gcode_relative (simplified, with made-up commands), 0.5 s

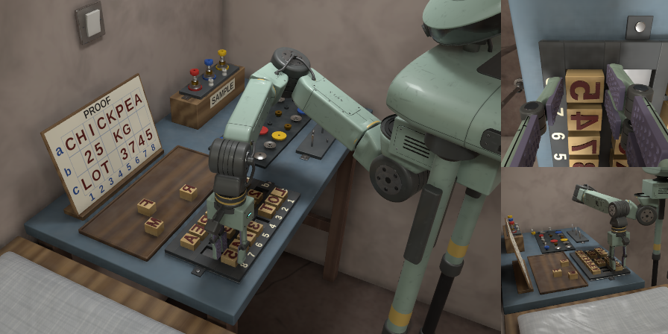R 431 329 45, 0 0 -100, 97 26 0, 40. Base. Camera -145 913 852, 54 -61 -58, -74 -68 2

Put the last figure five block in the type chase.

G91 G1 X-1.5 Y3.0 Z47.9 A0.0 B0.0 C0.0 S80.3
